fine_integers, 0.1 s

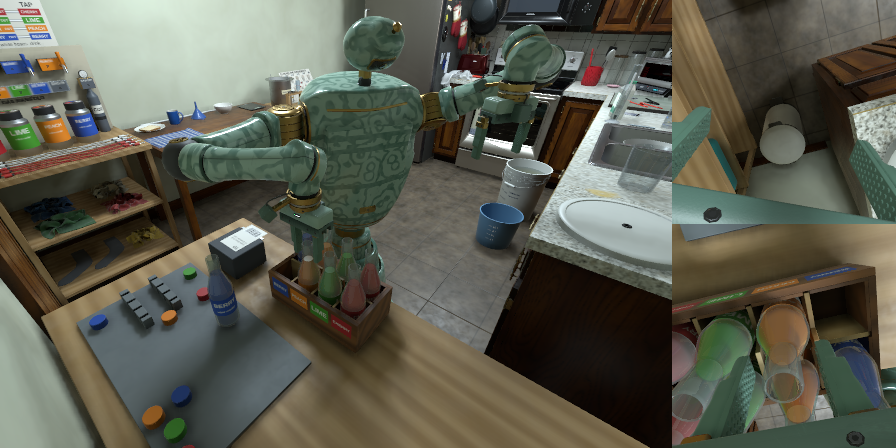R 440 -282 179, 0 0 -100, -85 -53 0, 48. L 427 199 348, 0 0 -100, 0 100 0, 110. Base. Camera 979 -406 615, -79 28 -55, 33 94 0
43968,-28164,17865,27471,-15193,-55,4830,42671,19897,34846,-7,31412,-11,11000,0,0,0

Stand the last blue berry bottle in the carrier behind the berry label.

43994,-28246,20636,27485,-15204,-48,4830,42663,19915,34862,-8,31404,-14,11000,-7,-7,2
